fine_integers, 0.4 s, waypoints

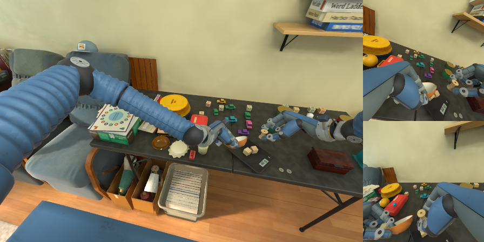R 726 -277 207, -3 64 -77, 100 3 0, 11, tips 28 49 197, 29 99 200, 11 73 101, -19 69 90. L 668 -134 169, 7 -77 -63, -95 -24 18, 0, tips 28 -63 197, 31 -87 200, 11 -72 101, -19 -69 90. Camera 105 15 770, 74 16 -66, 21 -98 0
72643,-27668,20738,-17830,-18417,-6428,1064,2783,4930,19741,2864,9917,20006,1126,7250,10062,-1924,6919,9014,66768,-13381,16881,19278,-13816,7318,0,2759,-6339,19735,3118,-8660,19977,1092,-7195,10093,-1863,-6866,8983

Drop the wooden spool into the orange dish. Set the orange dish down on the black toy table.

73186,-10041,22052,-13696,-21045,-4913,0,2885,6931,19141,3167,7828,19282,1123,7261,10067,-1925,6882,9016,65120,-4381,15860,20583,-18230,10858,4,3195,-8204,19105,3410,-6649,19190,1084,-7145,10138,-1864,-6869,8974
